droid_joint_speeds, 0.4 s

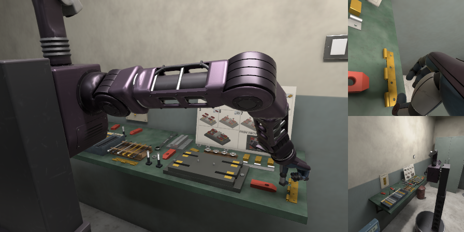R joints 36 103 -80 97 40 -28 82, 311 -587 50, -4 -5 -100, 74 -68 0, 15, tips 14 20 90, 14 59 92, 5 36 62, -8 34 54, -18 32 49. Torso joints 710. Base. Camera -365 -511 469, 87 40 -29, 40 -91 -5

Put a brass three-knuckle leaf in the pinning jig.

[0.15, -0.21, 0.25, -0.03, 0.21, -0.90, 0.56, 0.81, 0.000, 0.000, 0.000, 0.000, 0.000, 0.000, 0.000, 0.000, 0.000, 0.000, -0.001, 0.003, 0.000, 0.000, 0.002, 0.000, 0.000, 0.000, 0.000]
